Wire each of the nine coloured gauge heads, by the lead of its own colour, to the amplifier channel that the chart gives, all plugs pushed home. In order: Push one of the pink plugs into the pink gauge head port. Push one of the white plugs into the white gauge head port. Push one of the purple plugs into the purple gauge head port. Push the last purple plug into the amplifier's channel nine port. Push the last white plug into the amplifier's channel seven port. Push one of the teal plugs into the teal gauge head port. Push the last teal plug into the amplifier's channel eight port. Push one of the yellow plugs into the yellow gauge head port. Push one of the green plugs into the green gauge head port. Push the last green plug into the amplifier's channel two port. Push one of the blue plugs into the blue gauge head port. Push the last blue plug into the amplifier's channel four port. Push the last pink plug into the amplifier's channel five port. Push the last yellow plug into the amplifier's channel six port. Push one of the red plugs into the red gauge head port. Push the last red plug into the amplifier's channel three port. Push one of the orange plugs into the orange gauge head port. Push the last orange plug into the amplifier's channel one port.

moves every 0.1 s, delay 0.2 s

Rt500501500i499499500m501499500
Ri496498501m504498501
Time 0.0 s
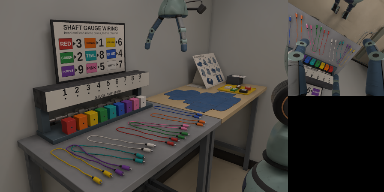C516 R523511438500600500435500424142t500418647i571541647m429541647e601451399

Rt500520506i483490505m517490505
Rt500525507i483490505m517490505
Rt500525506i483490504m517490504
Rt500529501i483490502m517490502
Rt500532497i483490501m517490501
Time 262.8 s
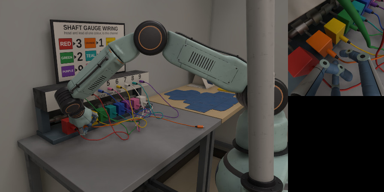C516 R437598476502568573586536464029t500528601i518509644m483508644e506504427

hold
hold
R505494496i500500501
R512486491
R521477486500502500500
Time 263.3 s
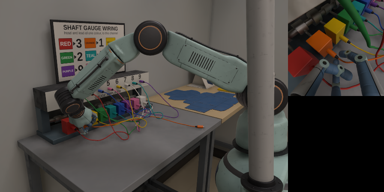C516 R437598476502568573586536464026t500528602i515509646m485509646e506504427

R529472484499505501500
R537471485496514504500
R543474489493524507500
R546479495492528510500
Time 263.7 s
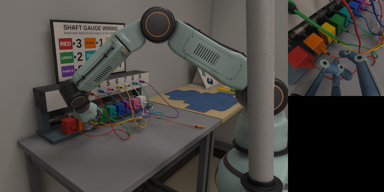C516 R446589471504568573585537462026t500528602i515509647m485509646e512493425

R547484500492530513500
R546489504494530514500
R547491506495530516500
R547495508496529516500
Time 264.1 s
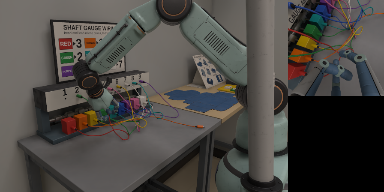C516 R466581468518577561558542430026t500528602i515509647m485509646e524479427

R546497510498529516500
R547499512500530516500
R546501512502529515500
R547503513504530513500
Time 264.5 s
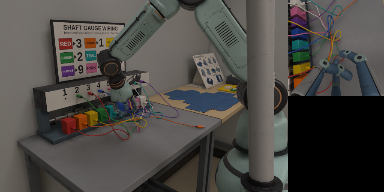C516 R484578470521584549518546413026t500528602i515509647m485509646e538468431

R548504515504531510500
R548506517504531506500
R548507517503531503500
R548509518502531501500
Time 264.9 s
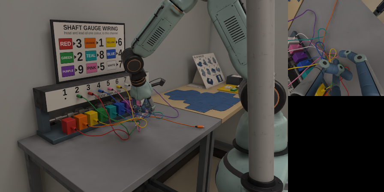C516 R507579477523588542464548420026t500528602i515509647m485509646e550462433

R549511520501530499500
R549513521500530498500
R549515522500530499500
R549518522500528499500
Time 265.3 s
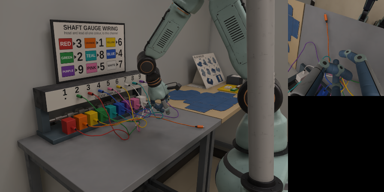C516 R528583485538587530431548446026t500528602i515509647m485509646e553462438

R548521522500527499500
R541522519501523499500
R533522515501518499500
R523521510501511499500
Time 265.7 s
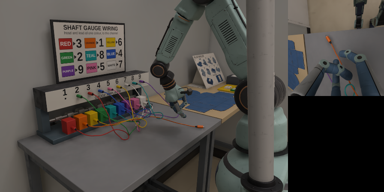C516 R547590493547587513416549476026t500528602i515509647m485509646e554466450

R513518506500505500500
R506510502500501500500
hold
R500500500
